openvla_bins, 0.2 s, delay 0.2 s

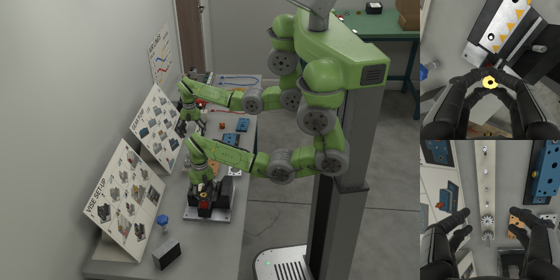R -82 -31 1859, 8 81 59, 98 3 -17, 69, tips 18 -43 147, 18 43 147, -18 43 147, -18 -43 146. L -26 218 1529, 7 80 59, 91 -29 28, 0, tips 20 2 144, 18 -5 145, -18 -2 144, -18 4 145. Base. Camera 1196, -7 -80 -59

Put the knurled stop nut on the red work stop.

128 128 128 128 128 128 142 128 128 128 128 128 128 128 128 128 128 128 128 129 128 128 134 198 179 0 128 128 128 128 128 128 128 128 128 128 128 128 128 128 128
